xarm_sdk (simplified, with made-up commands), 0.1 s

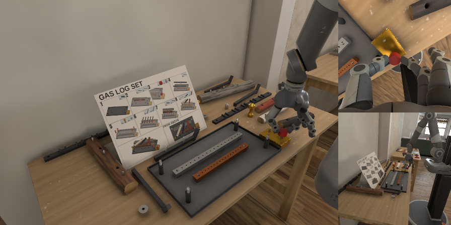R 345 -154 80, 0 0 -100, -74 -67 0, 28, tips 0 -27 175, 30 95 176, 0 25 177, -30 95 176. Base. Camera 114 653 644, 62 -57 -54, -70 -71 -6
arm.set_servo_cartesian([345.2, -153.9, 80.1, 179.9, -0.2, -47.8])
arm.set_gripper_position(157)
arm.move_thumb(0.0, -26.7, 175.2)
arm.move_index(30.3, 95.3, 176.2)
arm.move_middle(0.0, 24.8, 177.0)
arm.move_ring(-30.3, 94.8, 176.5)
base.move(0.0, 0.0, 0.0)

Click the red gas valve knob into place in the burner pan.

arm.set_servo_cartesian([344.7, -155.1, 79.1, 180.1, 0.3, -47.8])
arm.set_gripper_position(76)
arm.move_thumb(0.0, -18.8, 172.9)
arm.move_index(30.3, 95.6, 176.3)
arm.move_middle(0.0, 12.3, 172.9)
arm.move_ring(-30.3, 95.3, 176.2)
base.move(0.2, 0.0, 0.0)
